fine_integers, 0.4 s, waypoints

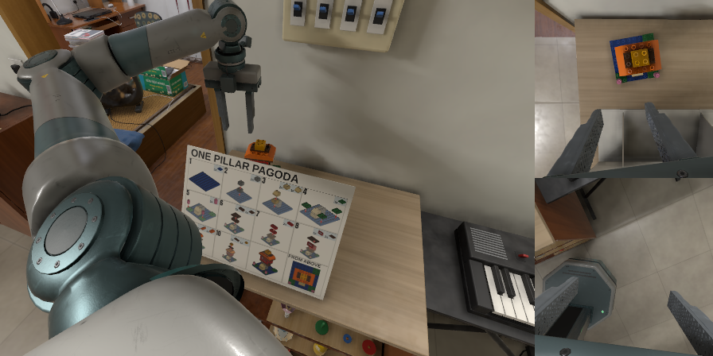R 431 -293 1105, 0 0 -100, 0 -100 0, 128. L 408 597 1065, 1 1 -100, 65 -76 1, 60. Base. Head 52 45. Camera 103 66 1469, 43 56 -71, 79 -61 0
43131,-29271,110467,31416,-8,-43,12800,40782,59733,106538,-29463,-10897,-233,6031,0,0,0,9161,7836

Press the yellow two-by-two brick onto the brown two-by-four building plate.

43149,-29272,110440,31428,-6,-42,12800,37818,58829,109886,-29343,-11145,-25,6031,-1,3,2,9148,7835
